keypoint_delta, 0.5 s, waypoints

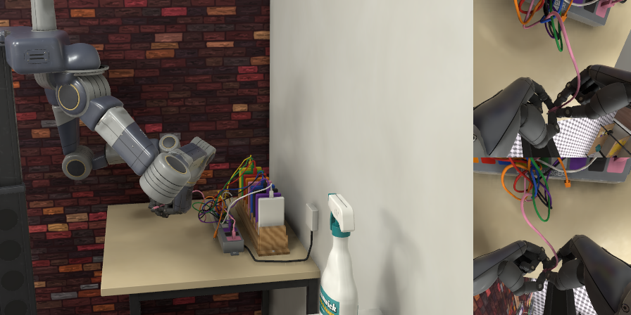R -229 624 1774, -83 38 41, 36 92 -13, 0, tips 13 39 124, 16 55 126, 7 45 63, -10 43 56, -22 41 51. L -252 637 1775, -41 19 -89, -32 -94 -6, 0, tips 16 -35 106, 19 -54 108, 6 -45 62, -10 -43 56, -22 -41 51. Base. Camera 739, 0 26 97, 100 1 0

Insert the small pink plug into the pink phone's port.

R499500500500501501500501501t504512496i502490496m500500500r500500500l500500500 L501500499494485500504514502t501511501i498488499m500502507r500502504l500501503 B500500500
